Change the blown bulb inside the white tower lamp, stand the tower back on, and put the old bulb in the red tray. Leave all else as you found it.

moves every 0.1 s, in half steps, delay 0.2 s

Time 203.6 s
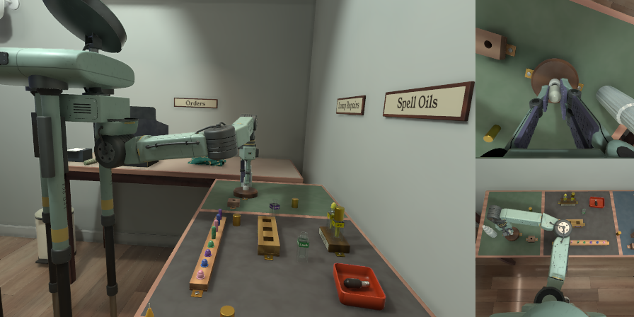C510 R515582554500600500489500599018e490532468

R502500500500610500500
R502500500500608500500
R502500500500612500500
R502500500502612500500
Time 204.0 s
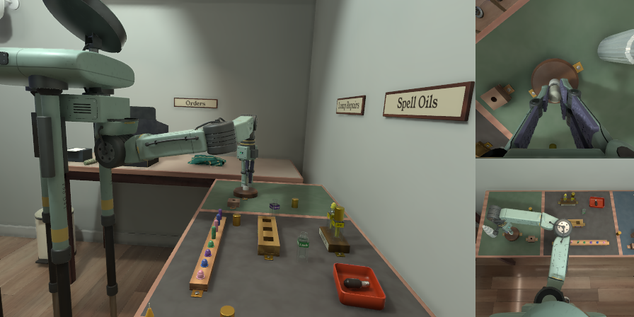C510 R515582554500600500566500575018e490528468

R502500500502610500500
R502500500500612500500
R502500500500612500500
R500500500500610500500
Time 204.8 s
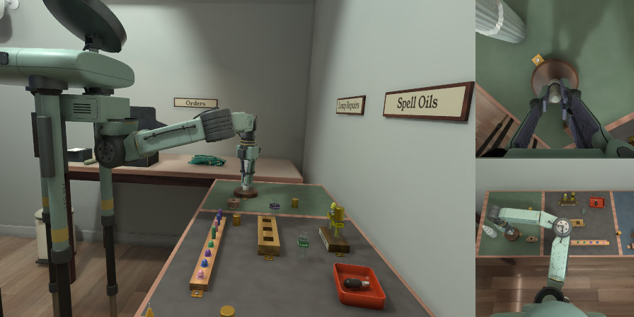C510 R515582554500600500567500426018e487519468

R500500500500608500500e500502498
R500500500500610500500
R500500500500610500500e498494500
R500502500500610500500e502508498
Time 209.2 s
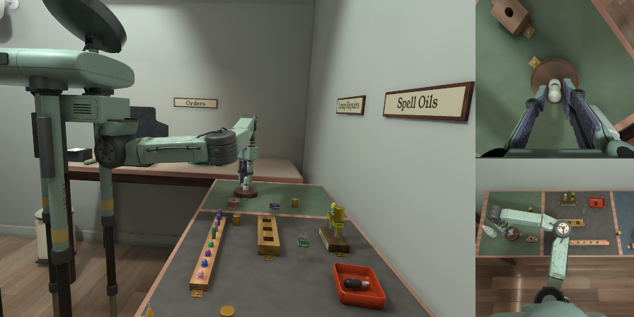C510 R515583555500600500430500571027e491537468

R500500500500532500500
R500500500500570500500e500498500
R500502500500596500500
R500502500500610500500
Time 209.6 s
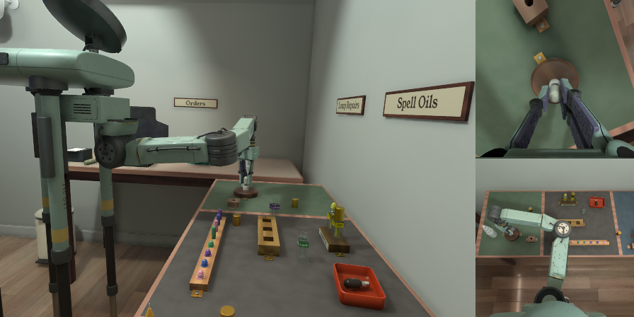C510 R515583554500600500422500563018e491537468

R500502500500610500500
R500502500500608500500
R500502500500608500500e500496502
R500502500500610500500
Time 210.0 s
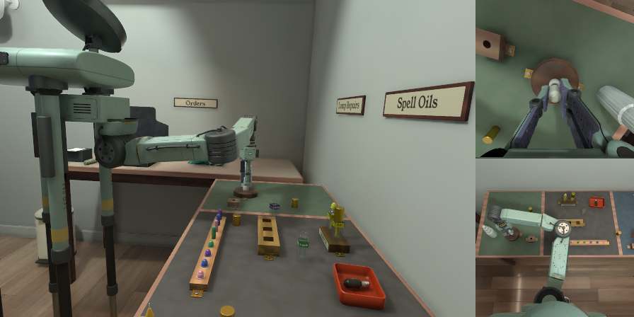C510 R515583554500600500490500599018e491535468

R500502500500610500500
R500502500500610500500
R500502500500612500500
R500502502500610500500
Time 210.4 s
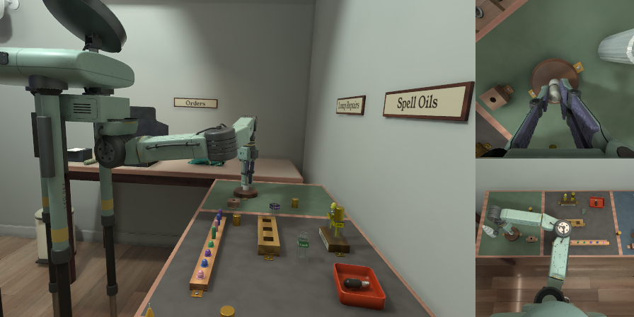C510 R515583554500600500566500575018e490533468

R500502502500610500500
R502502500500610500500
R502502500502612500500
R502502500500612500500e498490498
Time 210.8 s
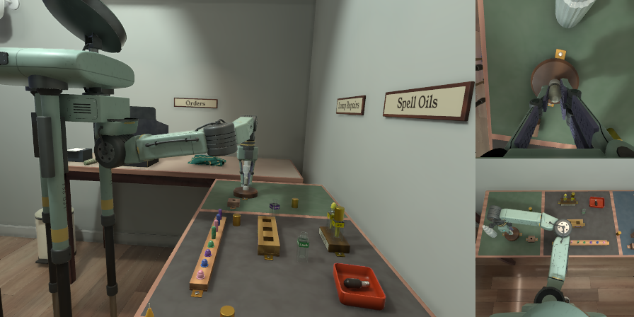C510 R515583554500600500599500512018e490530468

R502502500500612500500
R500502500500612500500
R502502500500612500500
R502502500500610500500
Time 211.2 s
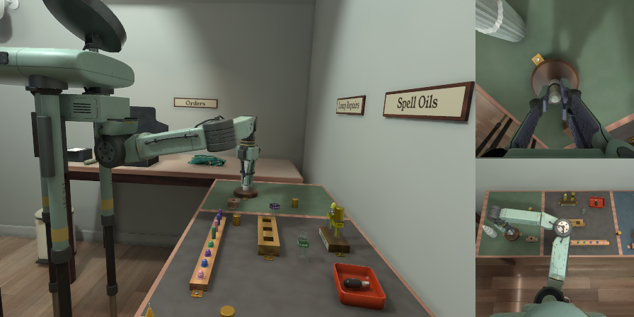C510 R515583554500600500568500427018e489527468

R502502500500612500500
R500502500500610500500
R500502500500612500500e494482498
R500502500500612500500
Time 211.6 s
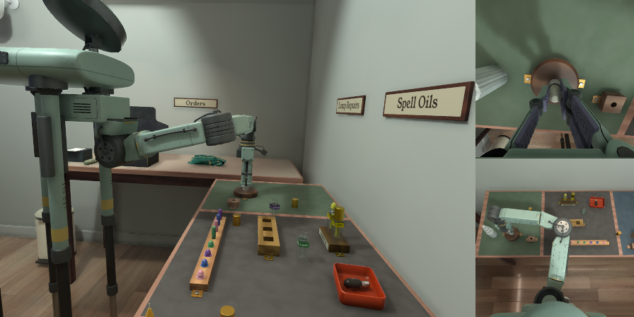C510 R515583554500600500491500400018e488522468

R500502500500610500500
R500502500500610500500
R500502500500604500500
R500502500500584500500
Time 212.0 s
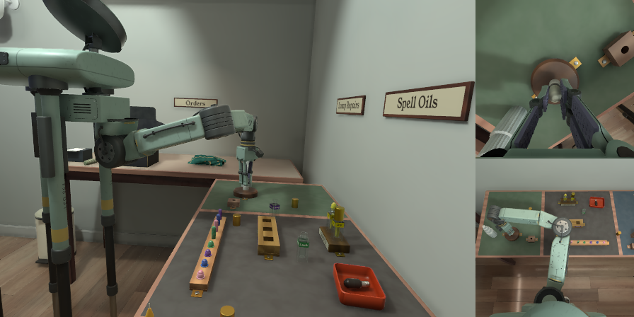C510 R515583554500600500420500440018e487517469

R500502500500556500500
R500502500500526500500e500500500
R500502500500508500500
hold
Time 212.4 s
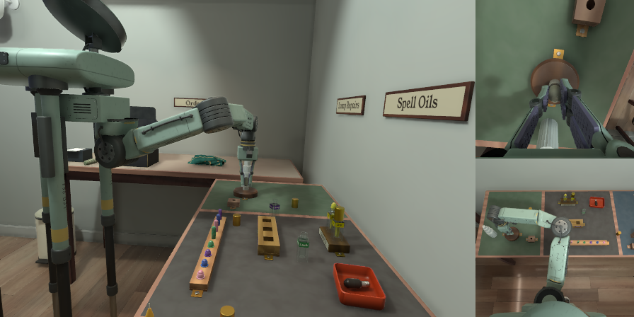C510 R515583554500600500400500499018e485512469

hold
R500502500500484500510
R500502500500466500509
R500502500500444500500
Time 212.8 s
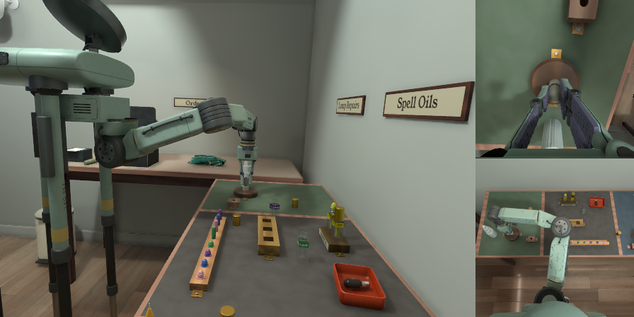C510 R515583554500600500400500503018e485513469

R500500500500426500500
R500498500500420500500
R500498500500418500500
R500500500500418500500
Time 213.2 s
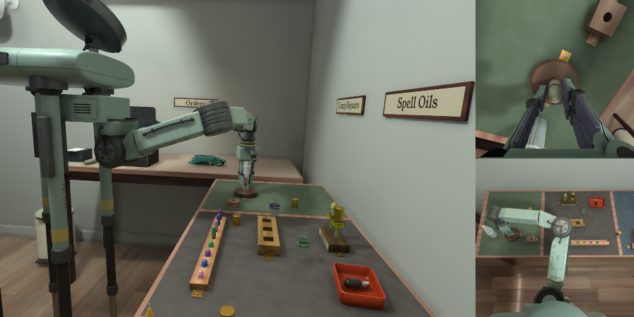C510 R515583554500600500406500465027e486515469

R500500500500420500483
R500500500500438498500
R500500500500460500500
R500500500500494500500
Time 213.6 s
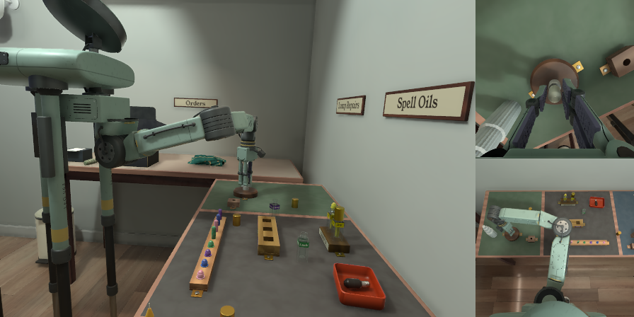C510 R515583554500600500444500417025e487519468

R500502500500524500500
R500502500500554500500
R500502500500574500500e498492500
R500500500500582500500
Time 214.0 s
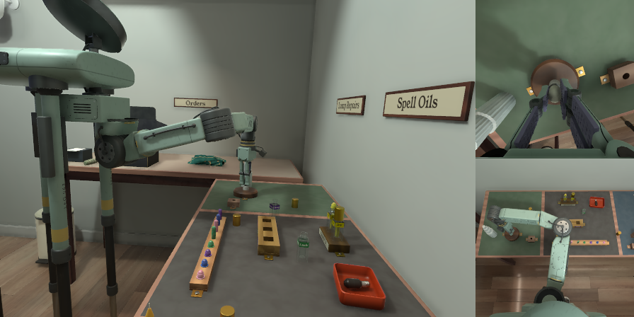C510 R515583554500600500452500413018e487519468

R500500500500582500500
R500500500500584500500
R500500500500582500500
R500500500500564500500
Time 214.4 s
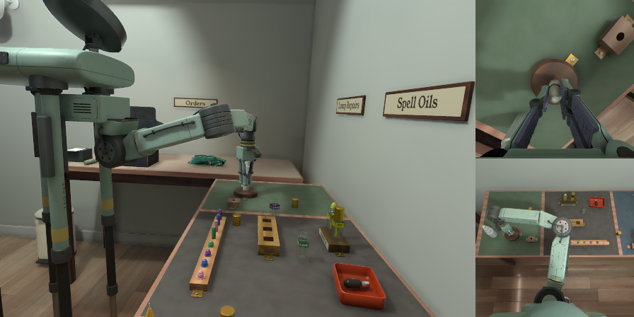C510 R515583554500600500412500453018e487516469

R500498500500546500500
R500498500500526500500
R500498500
hold
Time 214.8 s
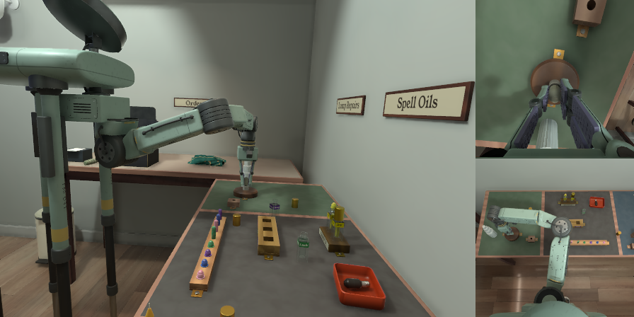C510 R515583554500600500400500498019e486513469

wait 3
R500496500
hold
hold
R500496500500504500516
hold
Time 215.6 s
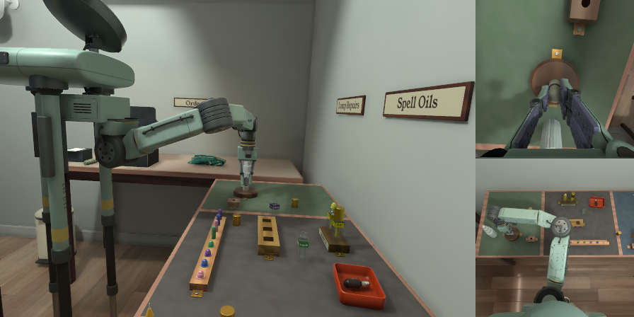C510 R515583554500600500400500501018e485513469

hold
hold
hold
hold
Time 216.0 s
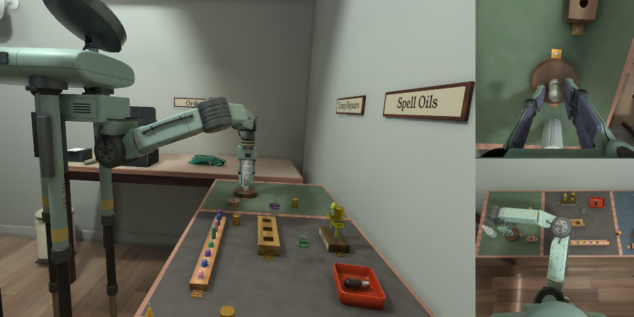C510 R515583554500600500400500503034e485512469

R500490500500500500540
R500474500
R500450500500496500500
R498428500500492500500e494490496
R498414506500488500500e500500504
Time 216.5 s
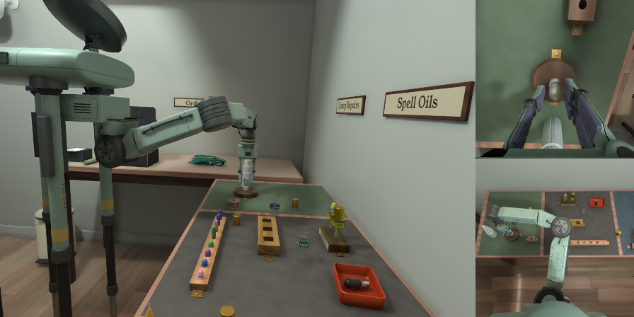C510 R515580554500600500400500503034e485511469

R501410516500486500500e500488520
R503418540500482500500e502478546
R503440568500480500500e506484574
R507466590500480500500e510496594
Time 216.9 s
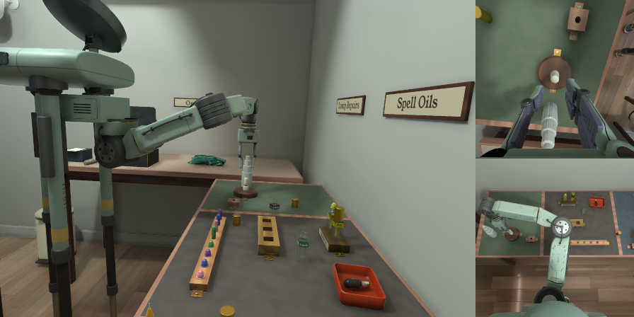C510 R515565555500600500400500496039e484509471

R508486600500482500500e510506604
R506500596500484498500
R505508588500484498500
R505516564500488498500
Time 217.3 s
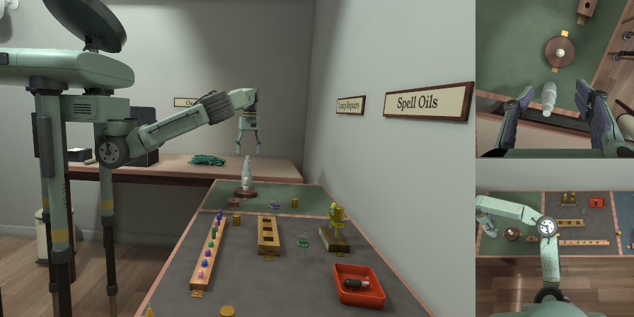C510 R516553574499600500402499480074e486507490

R503524540500492498500
R501522516
R502510504502500500500
hold
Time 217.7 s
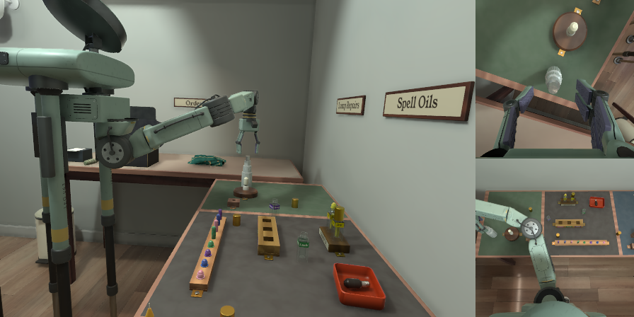C510 R517556588500600499404500471074e486510505

R500500500
hold
hold
hold
R500502500
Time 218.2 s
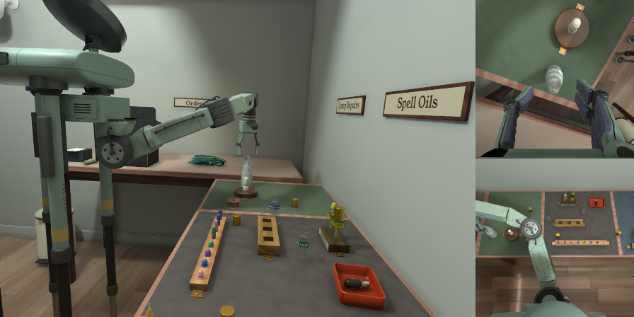C510 R517557589500600500404500471074e486511505

hold
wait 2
R502514500500500500479
R502530500
R502546500
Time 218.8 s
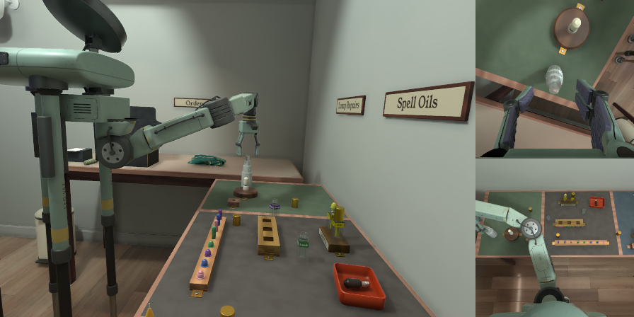C510 R517558589500600500404500471074e486511505

R500556500
R500558500
R500554500
R500542500
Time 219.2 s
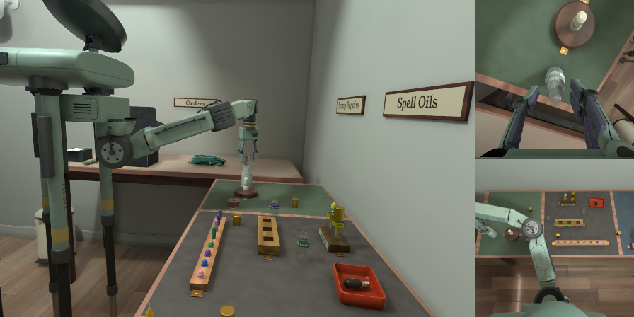C510 R517567589500600500404500471053e488515504

R500526500
R500512500
hold
R500500500
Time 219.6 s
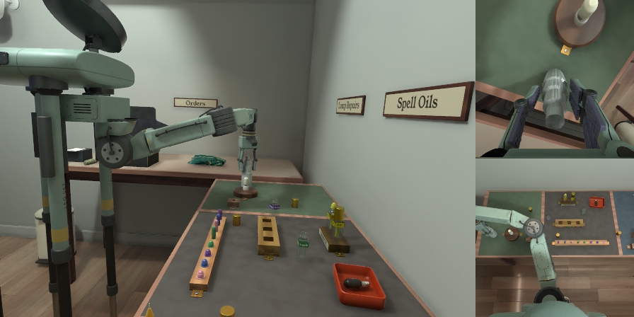C510 R517576589500600500404500471053e489519503

R500500500500500500471
hold
hold
hold
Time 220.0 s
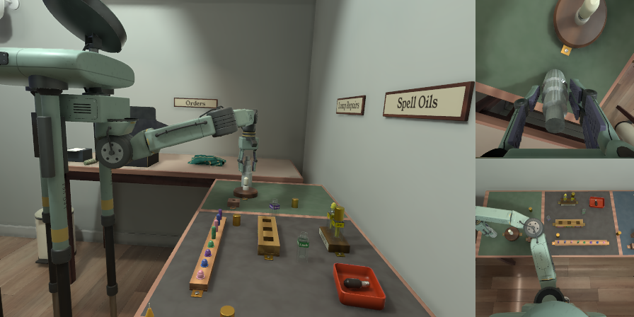C510 R517577589500600500404500471050e489519503

hold
hold
hold
hold
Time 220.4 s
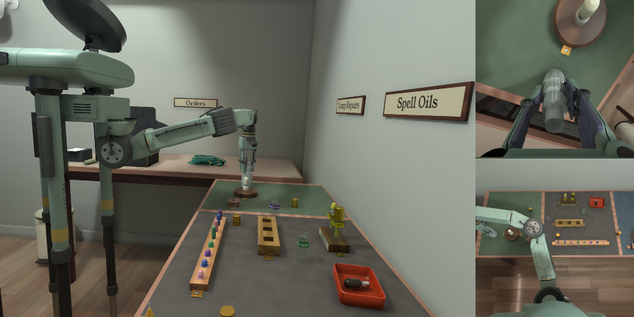C510 R517577589500600500404500471039e489519503

hold
hold
R500480500
R500460500
R500434500
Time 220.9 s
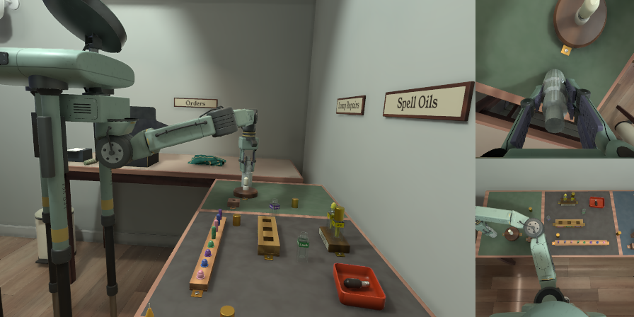C510 R517577589500600500404500471039e489519503

R498412498
R497402486
R498406472
R497424444
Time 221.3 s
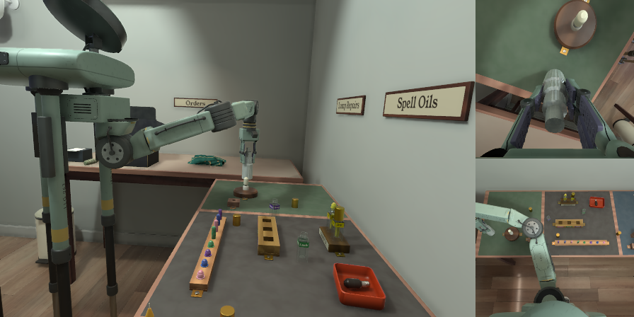C510 R517564589500600500404500471039e487513504

R494450420
R492474402e496488404
R492492398
R493506408
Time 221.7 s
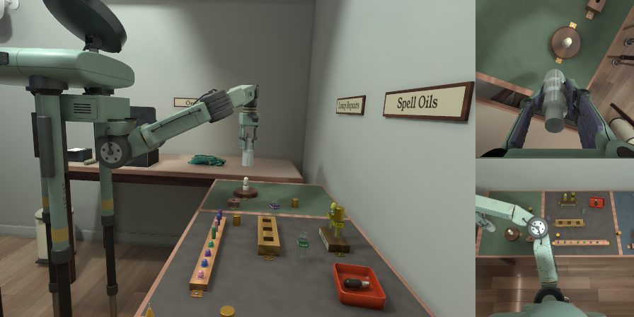C510 R517548577500600500404500471039e484505494

R494512420
R496520450
R498526478
R500518496
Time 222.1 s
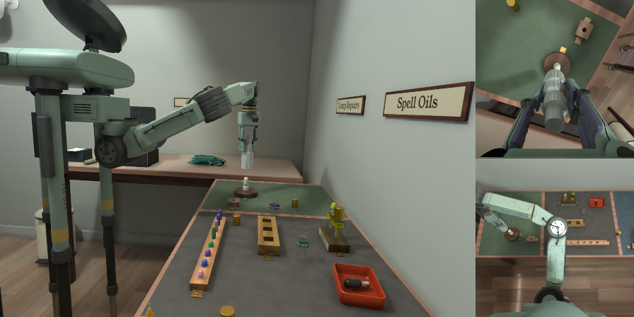C510 R515548557500600500404500471039e483504474

R500504500
hold
hold
R500516500
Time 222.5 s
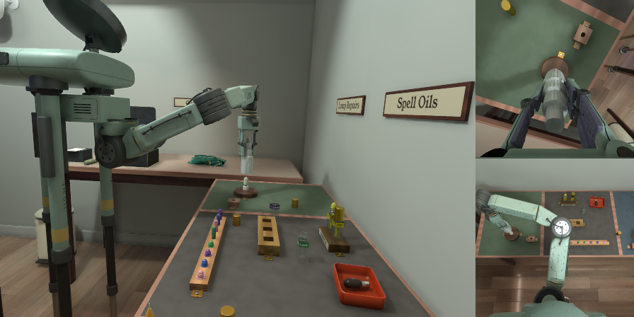C510 R515552555500600500404500471039e483506471

R500532500
R500546500
R500546500
R498542500
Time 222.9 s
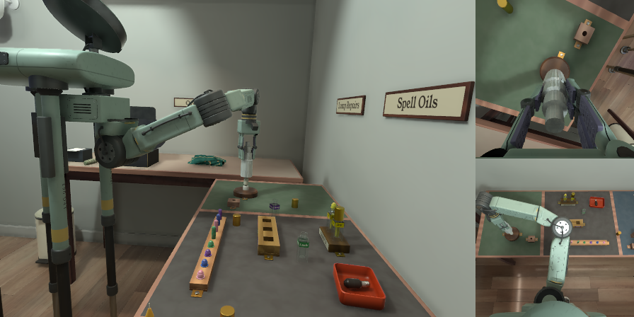C510 R515557555500600500404500471039e483507471

R500532500
R500524500
R500520498
R500518500
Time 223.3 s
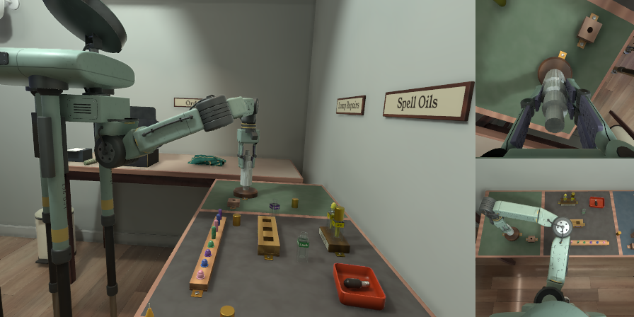C510 R515566555500600500404500471039e485511470

R500516500
R498512500
R498508500
R500502500
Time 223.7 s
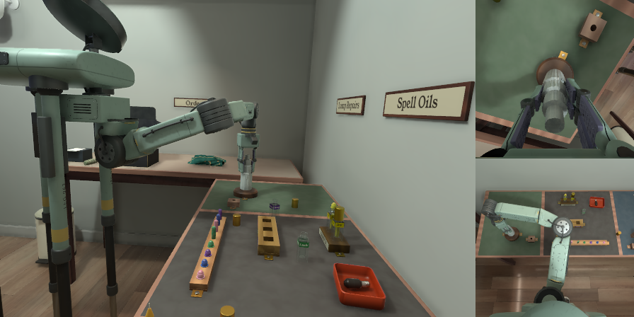C510 R515570554500600500404500471039e485513469

hold
hold
R500502500500500500523
hold
hold
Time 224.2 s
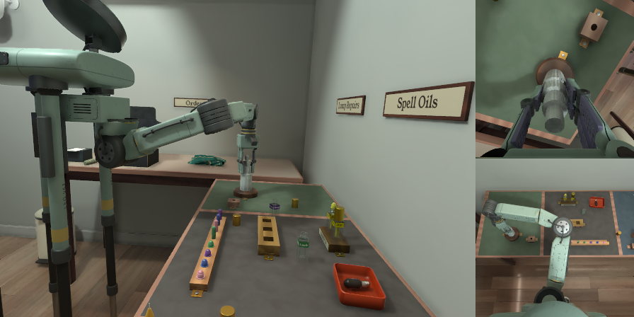C510 R515571554500600500404500471039e486514469

hold
hold
hold
R500490500500500500528
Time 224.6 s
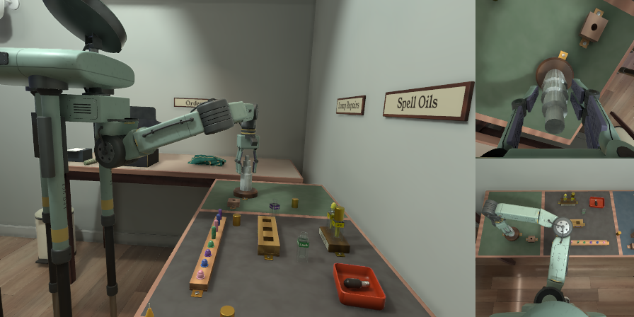C510 R515571554500600500404500471062e486514469

R500474500
R500452500
R500430500
R500420500e491472511
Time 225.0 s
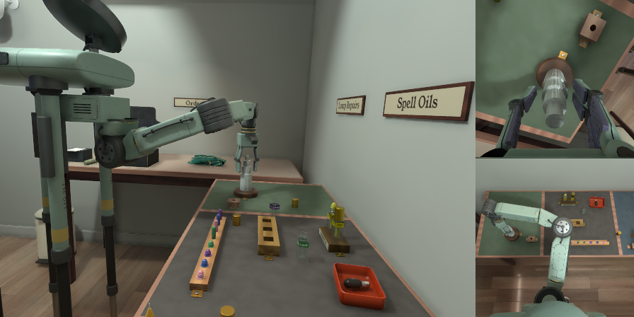C510 R515568554500600500404500471067e485512469

R500420500
R500434500
R500454500
R500474500
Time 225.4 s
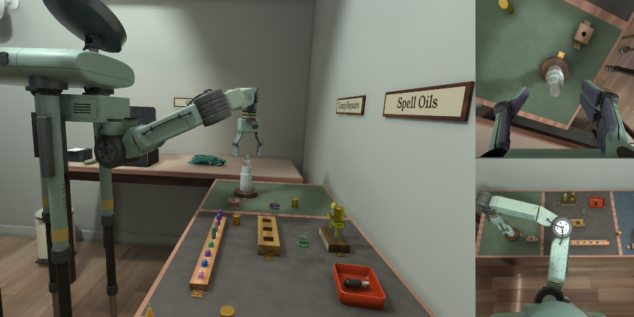C510 R515554554500600500404500471090e483506471

R500490500
R500498500
hold
hold
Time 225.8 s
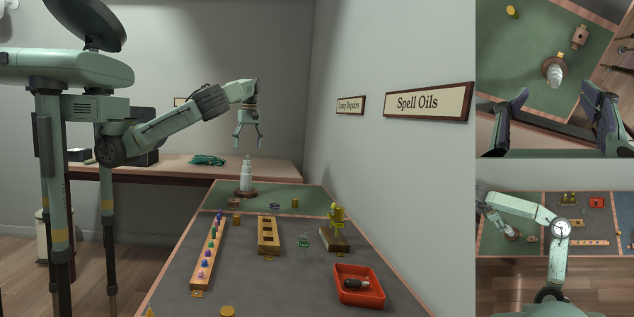C510 R515545554500600500404500471090e482503472

hold
hold
hold
hold
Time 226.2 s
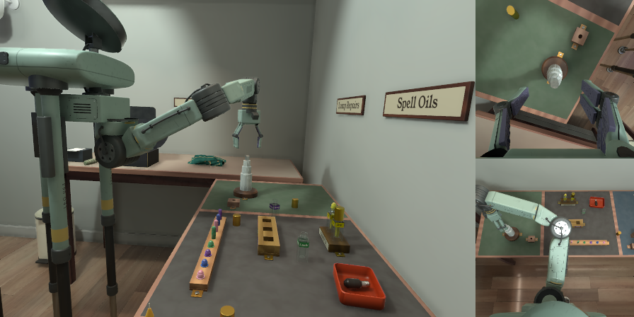C510 R515545554500600500404500471090e482503472

hold
hold
hold
hold
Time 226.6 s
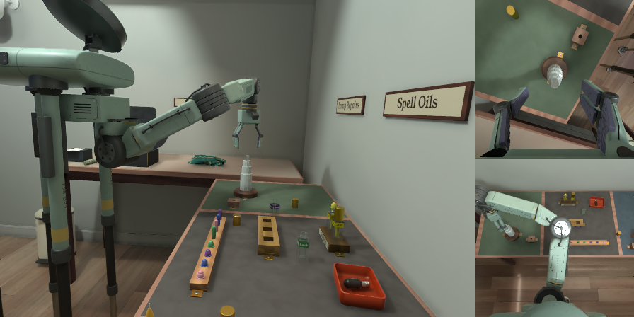C510 R515545554500600500404500471090e482503472

done
